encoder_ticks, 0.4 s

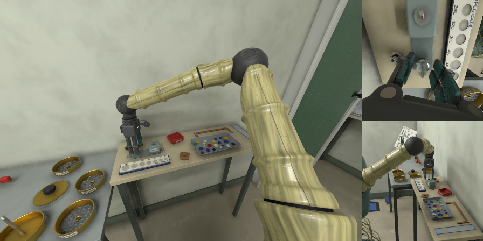R joints 131 24 56 106 -56 -69 -3, 685 -14 55, 1 1 -100, -92 40 -1, 46. Torso joints 437. Camera 134 -36 465, 82 -35 -46, -39 -92 0
3540,2325,2680,3249,1407,1268,2010,46,437

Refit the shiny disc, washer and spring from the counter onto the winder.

3554,2327,2692,3237,1425,1243,2001,46,436
